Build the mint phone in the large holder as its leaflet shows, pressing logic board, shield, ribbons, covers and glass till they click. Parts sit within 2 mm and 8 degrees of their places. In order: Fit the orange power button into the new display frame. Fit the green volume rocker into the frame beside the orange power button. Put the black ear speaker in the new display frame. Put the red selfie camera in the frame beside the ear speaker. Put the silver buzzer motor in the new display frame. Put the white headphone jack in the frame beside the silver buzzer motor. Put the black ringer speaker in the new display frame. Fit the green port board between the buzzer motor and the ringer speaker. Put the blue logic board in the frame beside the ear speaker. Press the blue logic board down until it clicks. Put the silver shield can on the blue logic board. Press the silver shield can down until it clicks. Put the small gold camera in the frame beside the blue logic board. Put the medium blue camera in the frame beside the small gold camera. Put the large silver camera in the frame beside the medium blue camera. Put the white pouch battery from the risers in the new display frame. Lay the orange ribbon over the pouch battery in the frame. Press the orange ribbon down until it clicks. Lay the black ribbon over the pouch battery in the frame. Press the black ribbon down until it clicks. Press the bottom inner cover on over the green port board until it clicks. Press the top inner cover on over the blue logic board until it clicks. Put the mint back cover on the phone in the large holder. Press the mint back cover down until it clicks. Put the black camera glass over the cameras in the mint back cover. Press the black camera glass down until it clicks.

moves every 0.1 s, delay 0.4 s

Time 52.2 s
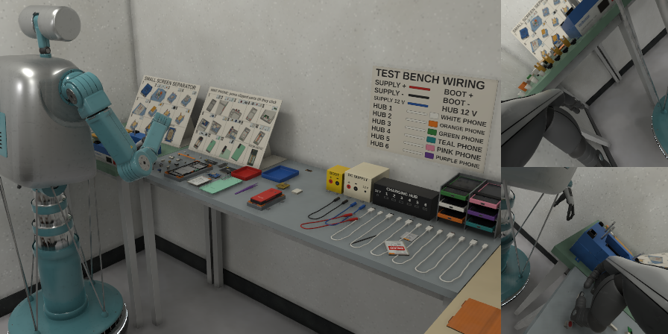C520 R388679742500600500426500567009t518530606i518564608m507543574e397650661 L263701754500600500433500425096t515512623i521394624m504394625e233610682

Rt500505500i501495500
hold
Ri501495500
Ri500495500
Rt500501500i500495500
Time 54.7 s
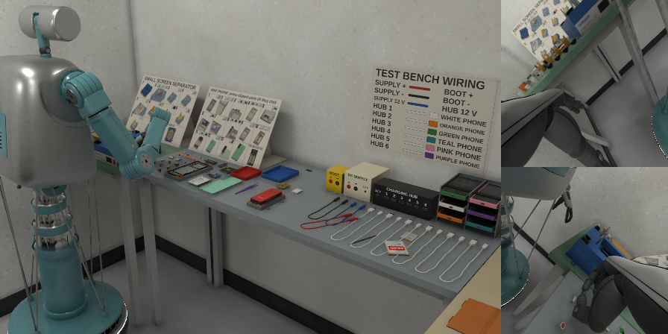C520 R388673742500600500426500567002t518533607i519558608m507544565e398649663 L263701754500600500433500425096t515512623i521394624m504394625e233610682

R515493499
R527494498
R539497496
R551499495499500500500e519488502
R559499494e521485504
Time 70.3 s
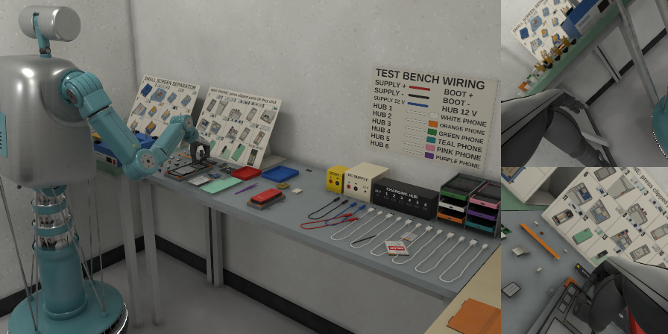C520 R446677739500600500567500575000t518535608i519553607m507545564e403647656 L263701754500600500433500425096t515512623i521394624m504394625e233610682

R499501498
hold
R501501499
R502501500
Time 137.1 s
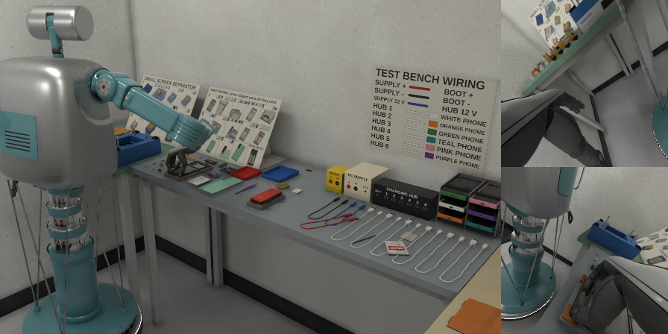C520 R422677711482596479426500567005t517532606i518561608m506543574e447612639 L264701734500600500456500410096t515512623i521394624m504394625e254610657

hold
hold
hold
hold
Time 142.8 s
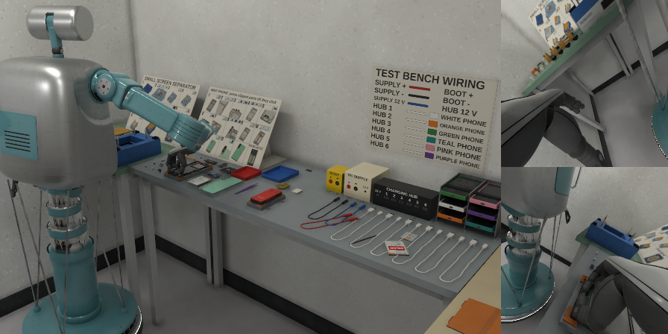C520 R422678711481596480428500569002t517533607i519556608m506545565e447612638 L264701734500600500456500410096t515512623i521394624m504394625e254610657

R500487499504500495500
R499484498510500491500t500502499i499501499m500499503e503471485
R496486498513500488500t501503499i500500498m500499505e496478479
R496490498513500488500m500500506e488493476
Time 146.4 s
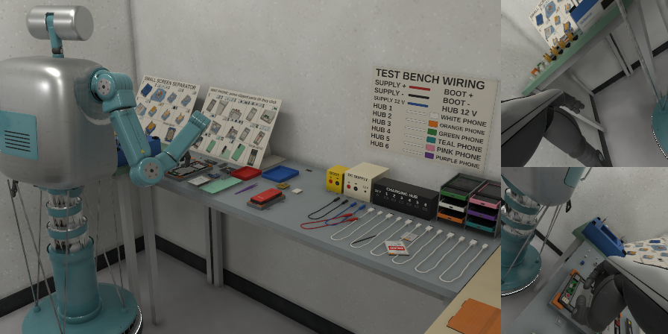C520 R431670712500600499427501569007t518531607i518563608m506544574e409651648 L264701734500600500456500410096t515512623i521394624m504394625e254610657

R537502505500499500500e527480507
R536504505
R526506504
R514506502
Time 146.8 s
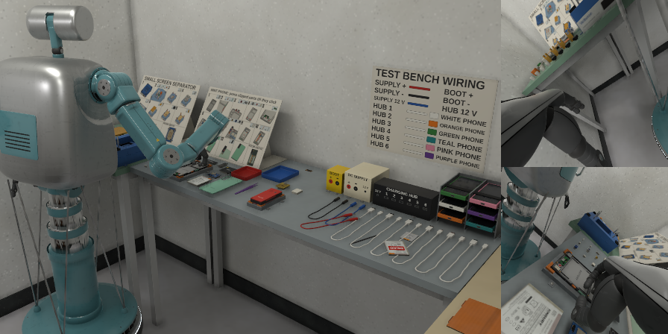C520 R447671715500600500427500568008t518531606i518564608m506544574e427640645 L264701734500600500456500410096t515512623i521394624m504394625e254610657

R506504501
hold
hold
hold
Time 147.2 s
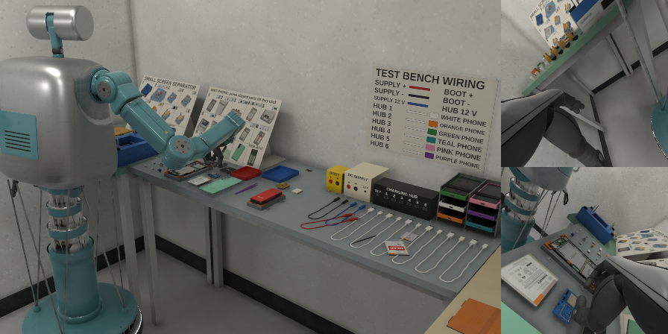C520 R460673717499600500426499567008t518531606i518564608m506544574e436634649 L264701734500600500456500410096t515512623i521394624m504394625e254610657

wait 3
R497507497
R494514495
R495515496
R498511499
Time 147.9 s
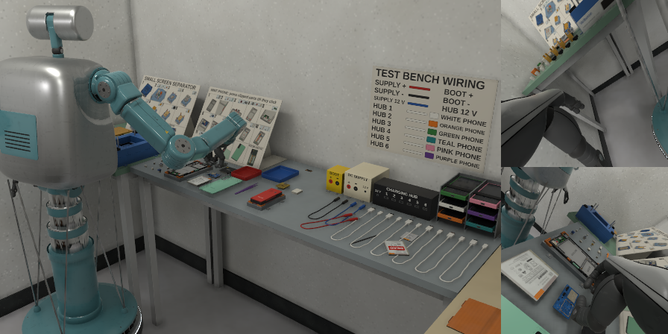C520 R461673717500600500426500568008t518531606i518564608m506544574e437634650 L264701734500600500456500410096t515512623i521394624m504394625e254610657

R500507500500499500500
R500504500
R500502500
hold
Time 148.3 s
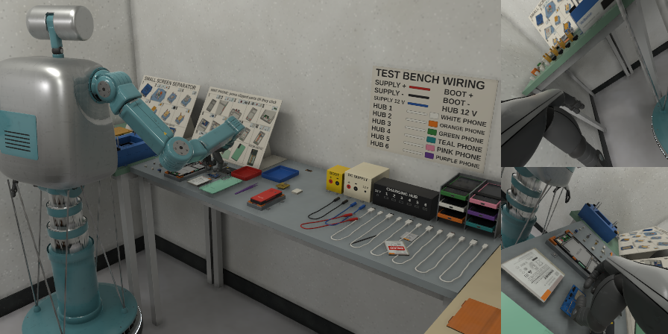C520 R459678715500600500426500568008t518531606i518564608m506544574e435635649 L264701734500600500456500410096t515512623i521394624m504394625e254610657

hold
hold
hold
R500501501
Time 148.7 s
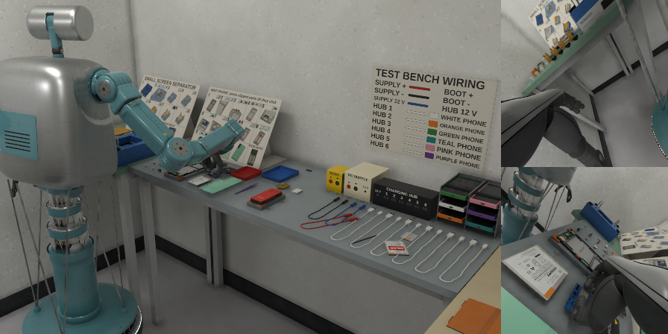C520 R459680715500600500426500567008t518531606i518564608m506544574e434636649 L264701734500600500456500410096t515512623i521394624m504394625e254610657

hold
R500502500
hold
R500502499
R500503500
R500500500
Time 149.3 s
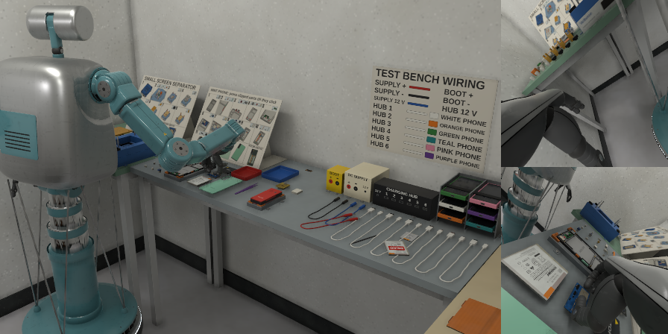C520 R459680716500600500426500567008t518531606i518564608m506544574e434636649 L264701734500600500456500410096t515512623i521394624m504394625e254610657

Rt500499501
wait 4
Rt500502500i501497500
Rt500505500i501495500
Ri500499500
Rt500502499i500498499
Rt500503498i500496498m500500498
Rt500503498m500500497
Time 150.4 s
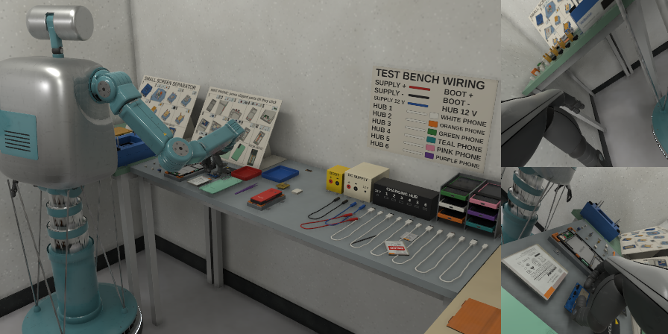C520 R459680716500600500426500567008t518531606i518563608m506544574e434636649 L264701734500600500456500410096t515512623i521394624m504394625e254610657

Ri501496498m500500497
Rt501505498i501495498m500500497
R500501500m500500497
Rt501506498i501494498m500500497
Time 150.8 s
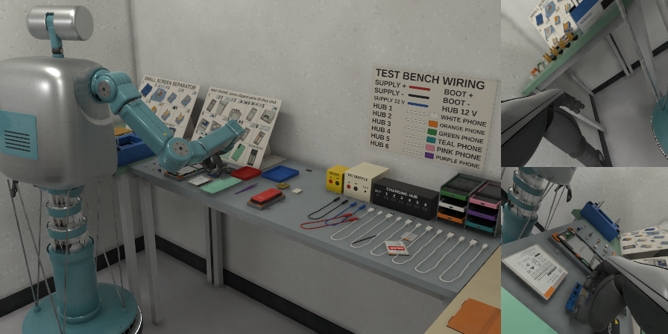C520 R459680716500600500426500567006t517532606i518562608m506544574e434636649 L264701734500600500456500410096t515512623i521394624m504394625e254610657

Rm500500497
hold
Rm500500497
hold
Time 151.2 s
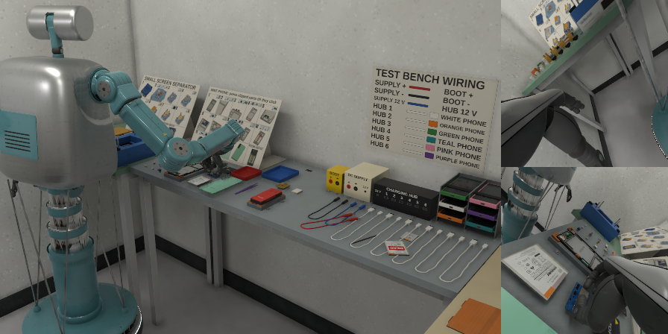C520 R459680716500600500426500567006t518532606i518562608m507544569e434636649 L264701734500600500456500410096t515512623i521394624m504394625e254610657

Rm500500497
hold
hold
R500497500m500501499
R500494500
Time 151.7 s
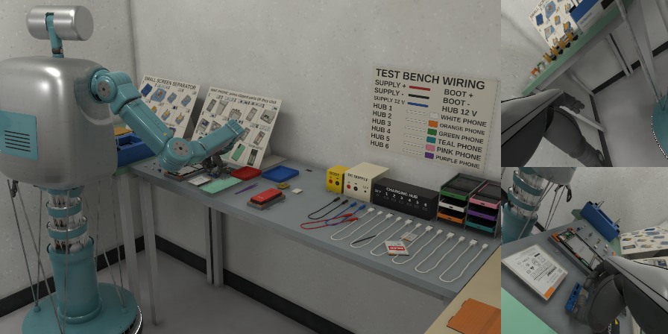C520 R459680716500600500426500567006t518532607i518562608m507544565e434636649 L264701734500600500456500410096t515512623i521394624m504394625e254610657

R500490500
R500487500
R500487500
R500490500
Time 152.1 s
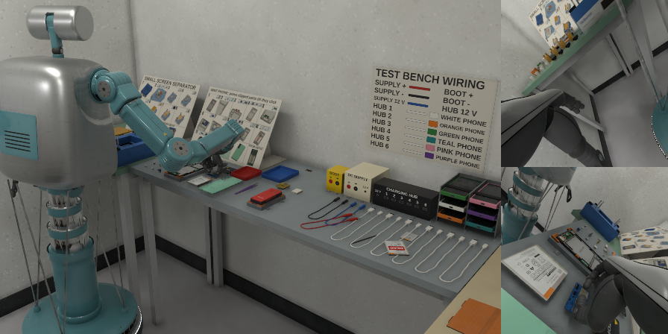C520 R459679716500600500426500567006t518532607i518562608m507544563e434636649 L264701734500600500456500410096t515512623i521394624m504394625e254610657

R500494500
hold
hold
hold
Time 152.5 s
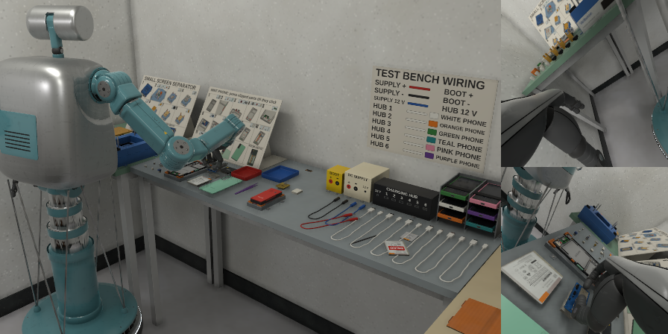C520 R459674716500600500426500567006t518532607i518562608m507545563e435634648 L264701734500600500456500410096t515512623i521394624m504394625e254610657

R496496504
R491493510500501500500
R482494521
R476496528500501500500
R478498525500501500500
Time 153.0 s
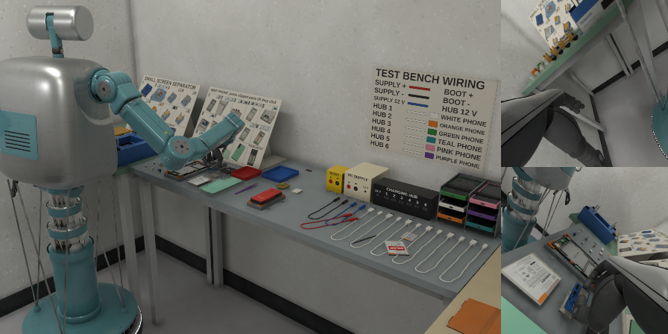C520 R459673716500600500426500567006t518532607i518562608m507545563e436634648 L264701734500600500456500410096t515512623i521394624m504394625e254610657

R483500518500501500500
R482504520500501500500
R480508523501502500500
R486510517
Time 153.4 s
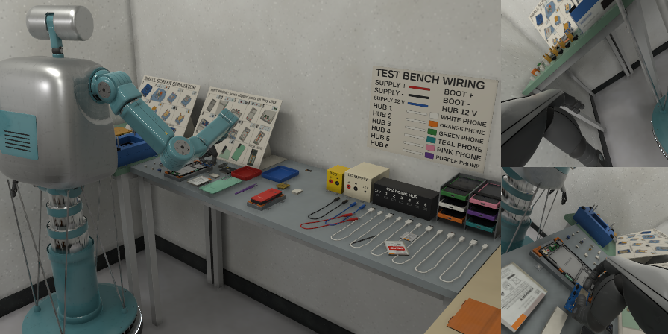C520 R452671723500600500426500568006t518532607i518562608m507545563e435636652 L264701734500600500456500410096t515512623i521394624m504394625e254610657

R494511507500500500500
R499508501
hold
hold
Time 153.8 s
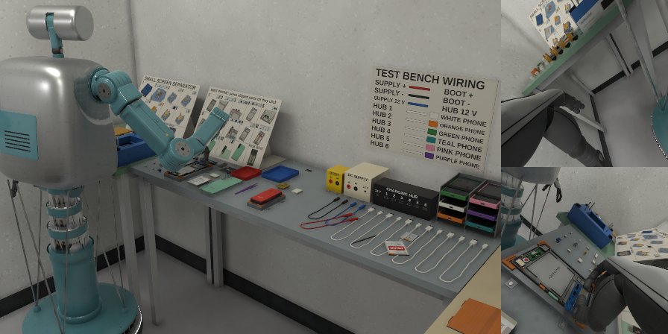C520 R444672732500600500428501569006t518532607i518562608m507545563e434639657 L264701734500600500456500410096t515512623i521394624m504394625e254610657

hold
hold
hold
hold
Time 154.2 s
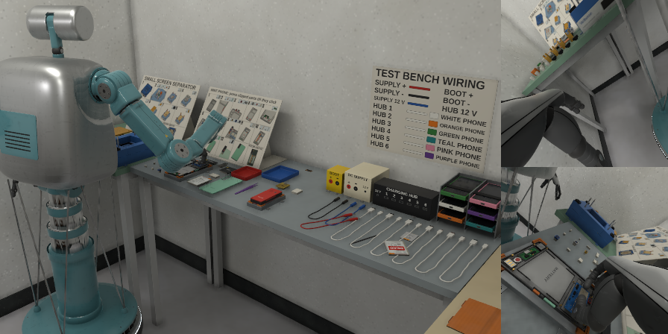C520 R443676734500600499428501569006t518532607i518562608m507545563e432640658 L264701734500600500456500410096t515512623i521394624m504394625e254610657

R500501500
R499502500499501499500
R499503500
R500504500
R500504500
R500503500
R500502500500499500500
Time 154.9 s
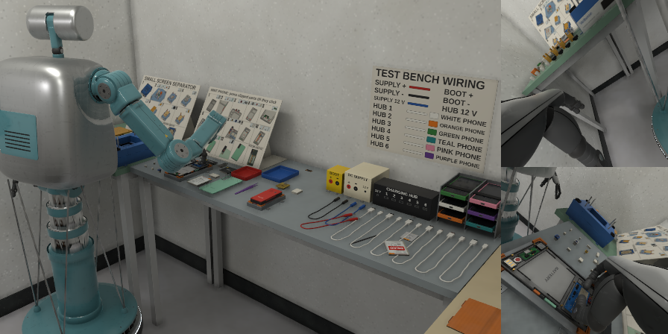C520 R442676734501600499428501570006t518532607i518562608m507545563e432640658 L264701734500600500456500410096t515512623i521394624m504394625e254610657

R500501500500498500500
hold
R499501500
hold
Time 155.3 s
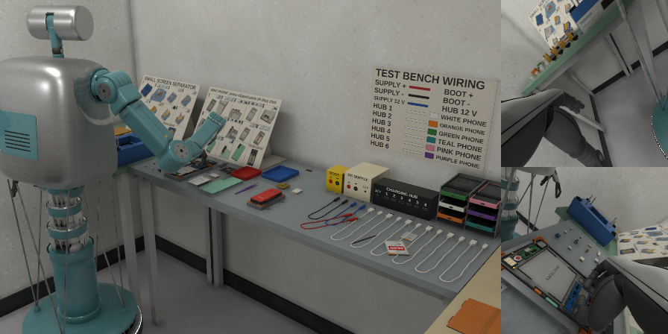C520 R442677734501600499428502570006t518532607i518562608m507545563e432640658 L264701734500600500456500410096t515512623i521394624m504394625e254610657

R500501499500502500500
R501501500
R501501500500502500500
hold
R500501500
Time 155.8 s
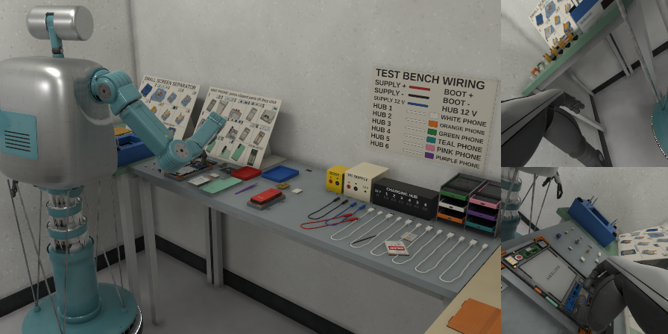C520 R442677734501600499427502569006t518532607i518562608m507545563e432640658 L264701734500600500456500410096t515512623i521394624m504394625e254610657

R500501500500499500500
R500501500500498500500
hold
hold
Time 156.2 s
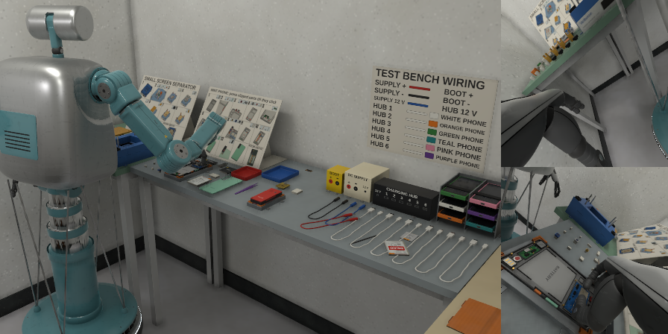C520 R442677734501600499429501571006t518532607i518562608m507545563e432640658 L264701734500600500456500410096t515512623i521394624m504394625e254610657

hold
Rt500503499i500497499
Rt500499500i500499500
Ri500501500
Rt500498500i500502500
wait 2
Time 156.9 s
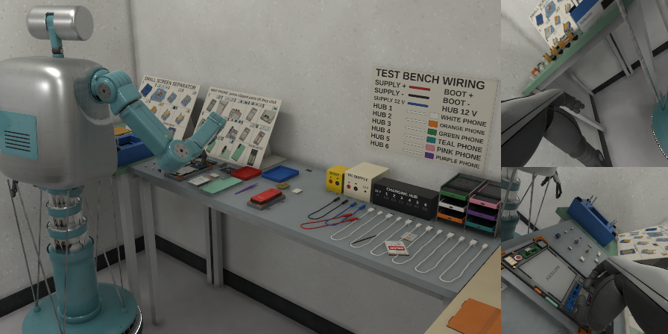C520 R442677734501600499428501569006t518532607i518562608m507545563e432640658 L264701734500600500456500410096t515512623i521394624m504394625e254610657

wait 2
R500499500i500502501
R500497500
R500496500
R500496500m500499504
R500497500i500499500m500499506
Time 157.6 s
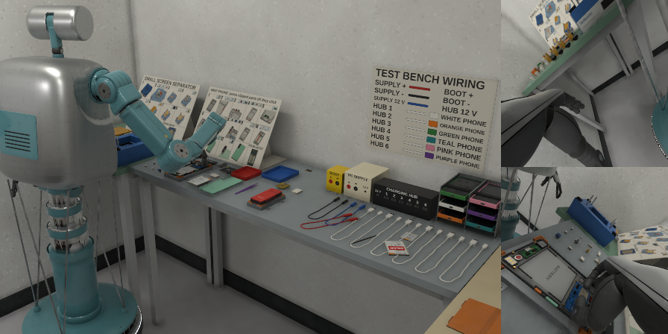C520 R442678734501600499428501569008t518530607i518563608m507545563e432640658 L264701734500600500456500410096t515512623i521394624m504394625e254610657

Rm500500506
Rm500500506
Rm500500506
R501500500t500501499i500499499
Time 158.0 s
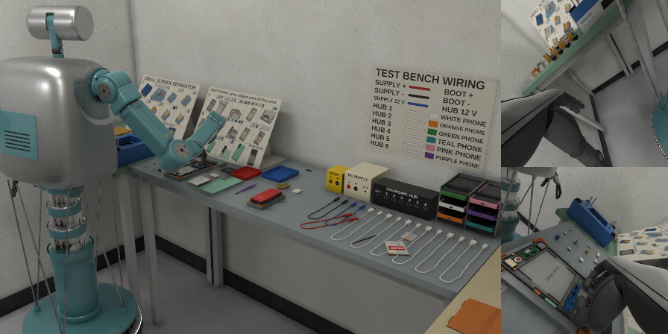C520 R442676734501600499428502569009t518530607i518564608m507544565e432640658 L264701734500600500456500410096t515512623i521394624m504394625e254610657

R505500496503499503500
R508500492506497506500
R506502493505497505500
R502504497
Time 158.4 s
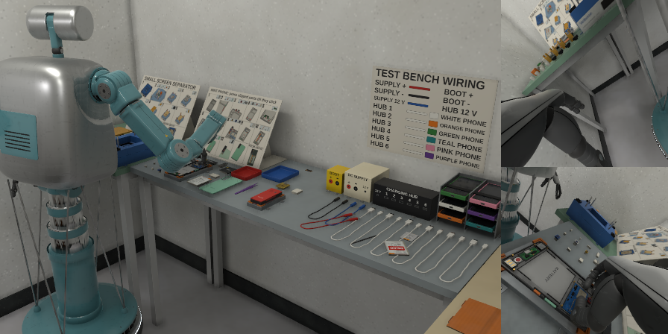C520 R442676734501600499428502569009t518530607i518564608m507544573e432640658 L264701734500600500456500410096t515512623i521394624m504394625e254610657

hold
R500502501
R500502500
R500502500
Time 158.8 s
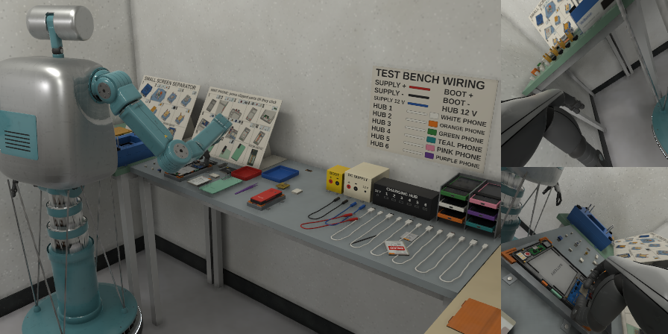C520 R445676732495600505426493567007t518531606i518563607m507544574e432639656 L264701734500600500456500410096t515512623i521394624m504394625e254610657

R500501500500499500500
R500501500500498500500
R500501500500501500500
R500501500500503500500
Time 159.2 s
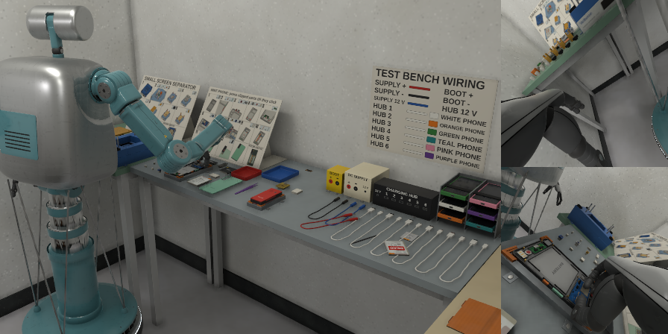C520 R444677732495600505426493567007t518531606i518563607m507544574e432640656 L264701734500600500456500410096t515512623i521394624m504394625e254610657

R500501500500501500500t499501500
R500501500500498500500i499500501
R500501500500499500500
R500502500500501500500
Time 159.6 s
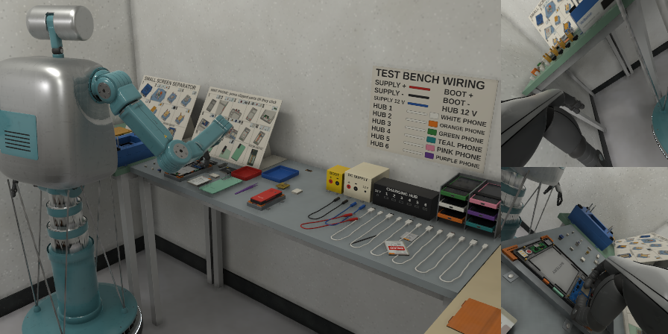C520 R445677732495600505426493567007t518531606i518563607m507544574e432640656 L264701734500600500456500410096t515512623i521394624m504394625e254610657

hold
R500503500t500499500
R500504500
R501506499
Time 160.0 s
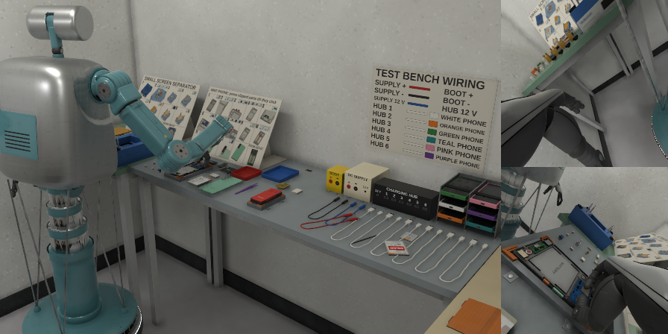C520 R444677732495600505426493567006t517532606i518562607m507544574e432640656 L264701734500600500456500410096t515512623i521394624m504394625e254610657

R501508499t500500501i499501502e496504503
R501509499
R501510499
R501511499t500499502i499502503
Rt501498502
hold
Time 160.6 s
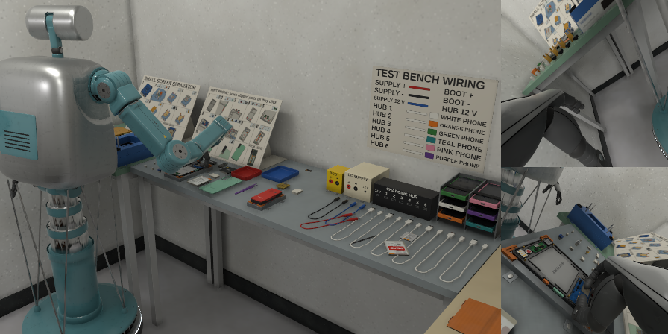C520 R444678732495600506426493567006t517532605i518562607m507544574e431640656 L263701734500600500456500410096t515512623i521394624m504394625e254610657

Rt501497503
hold
hold
R500506500t501495503i499505503
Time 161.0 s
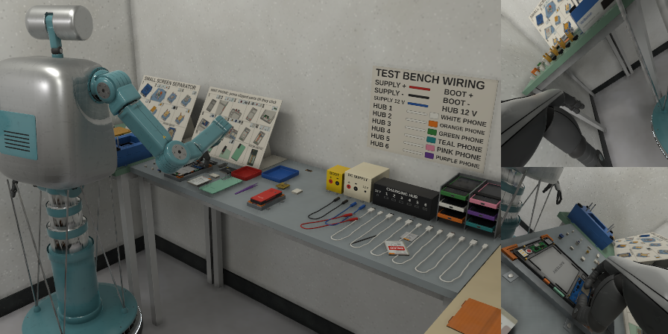C520 R445678732496600505426493567005t517532605i518562607m507544574e431641657 L263701734500600500456500410096t515512623i521394624m504394625e254610657

R500501500t501494503
R500495500t501494503i499506503
R500490499500500501500
R500485499t500499500i500501500
R500483500t499502498i500498498
R500489501t499503498
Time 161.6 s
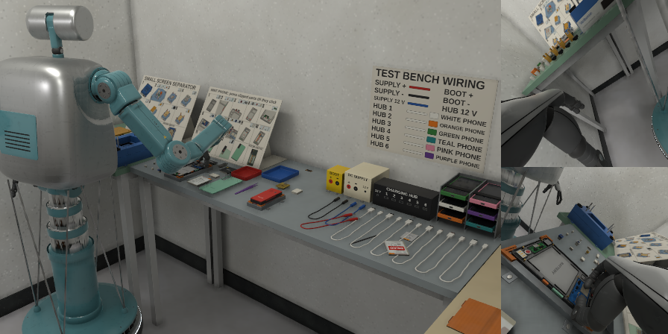C520 R444677732496600505426493567010t518529607i517564609m507544574e431640657 L264701734500600500456500410096t515512623i521394624m504394625e254610657

R500496500i500498498
hold
hold
Ri500499500 B499499500
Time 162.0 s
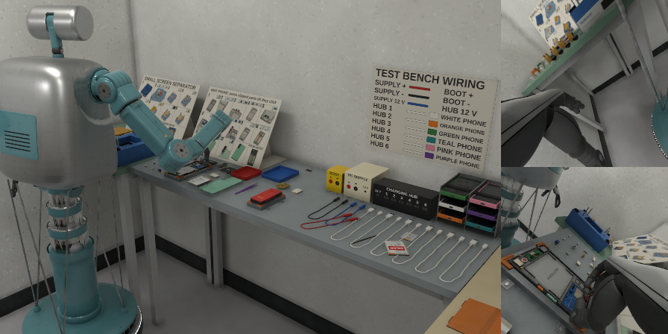C520 R444671732495600505426493567012t518528607i517566609m507544574e433639657 L264701734500600500456500410096t515512623i521394624m504394625e254610657

B494495500
B484486500
B473476500
B464469499
B459464499
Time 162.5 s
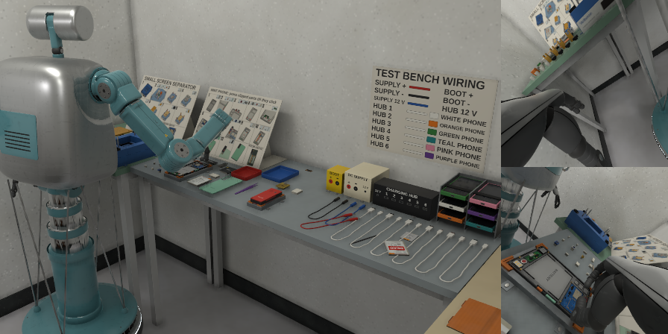C520 R444671732495600505426493567010t517530607i517565608m507544574e433639656 L264701733500600500456500410096t515512623i521394624m504394625e254610657

B457463499
B459464500
B464469500
B472476500
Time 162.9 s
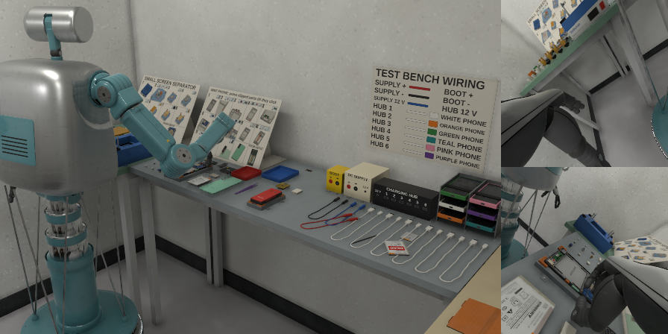C520 R449671715495600505426493567009t517530606i518564608m507544574e437639643 L268701717500600500456500410096t515512623i521394624m504394625e257610643

B483485499
hold
hold
hold
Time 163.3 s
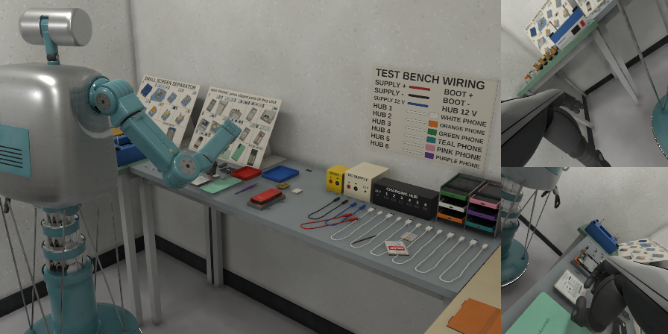C520 R454671692495600505426493567009t517530606i518564608m507544574e442639619 L274701695500600500456500410096t515512623i521394624m504394625e263610620

hold
hold
hold
hold
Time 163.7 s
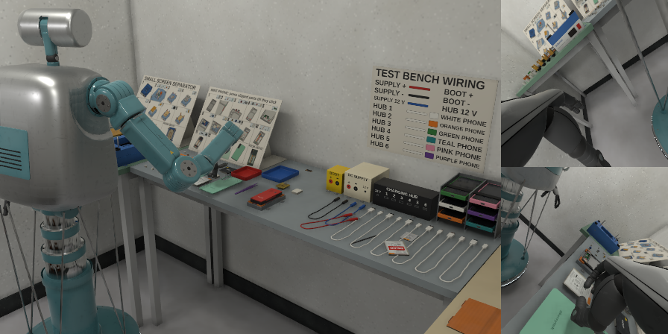C520 R455671689495600505426493567009t517530606i518564608m507544574e444639614 L275701692500600500455500410096t515512623i521394624m504394625e264610615

hold
R496500502500505500500t500498500i500502500
R492500505500511500500
R486500509499518499500t500498500
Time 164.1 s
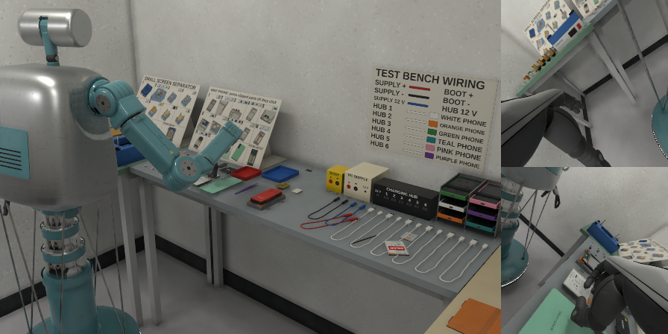C520 R455671689495600505426493567009t517530606i518564608m507544574e444639614 L275701692500600500455500411096t515512623i521394624m504394625e264610615

R481500512499525499500
R476500515499531499500
R474500516499534499500e466520497
R473500517499535500500e462522504
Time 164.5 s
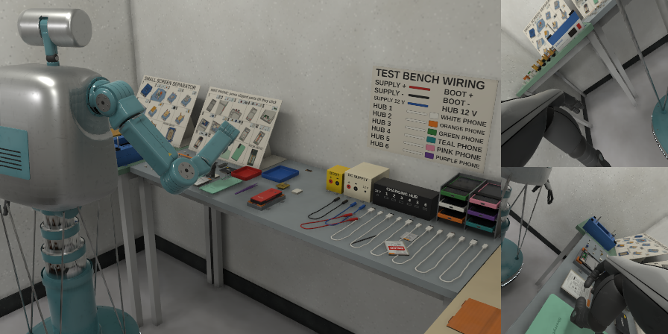C520 R453671691496600505434493575012t517528606i518566608m507544574e442640613 L275701692500600500455500411096t515512623i521394624m504394625e264610615

R473500517499536500500e459522511
R474500517499536500500e456521517
R474500517499536500500
R474500518499536500500e460513525
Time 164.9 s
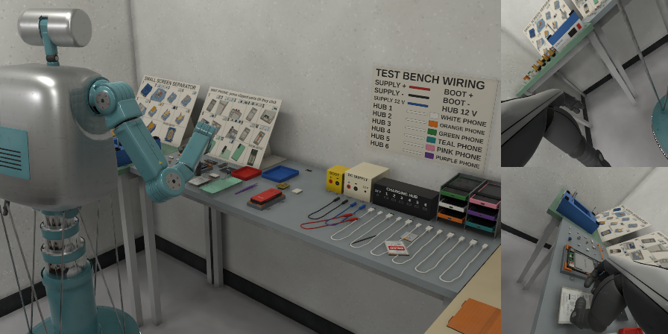C520 R443671697499600504474496596012t517528606i518566608m507544574e431647610 L275701692500600500455500411096t515512623i521394624m504394625e264610615

R475500517498535500500e474507523
R478503515498531500500e487503520
R482507512499526500500e494501516
R489510507500517500500e499501508
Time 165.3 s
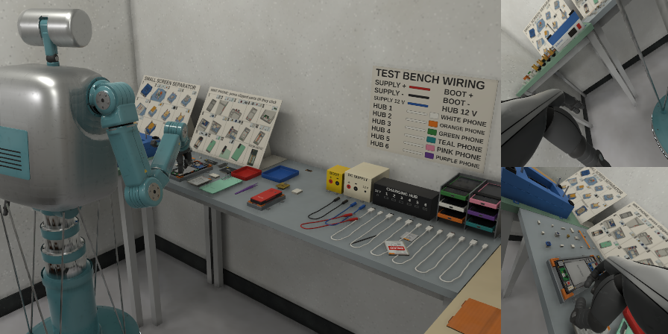C520 R432671704500600502526498596012t517528606i518566608m507544574e413656617 L275701692500600500455500410096t515512623i521394624m504394625e264610615

R495510504500508500500e502500501
Re502500499
R500502500
hold
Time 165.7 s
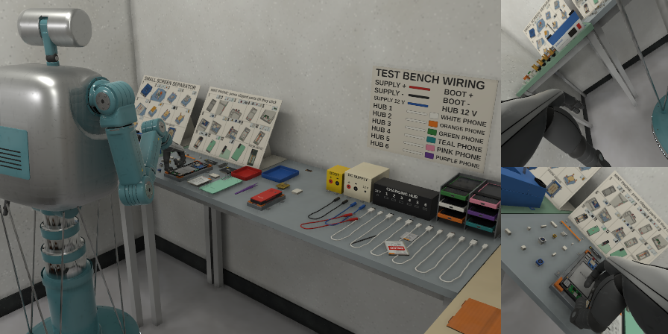C520 R423673710500600500564500577012t517528606i518566608m507544574e405657625 L275701692500600500455500410096t515512623i521394624m504394625e264610615

hold
R500503500e504499498
R500505500e508499497
R501506501e510499497
R501504501e509498498
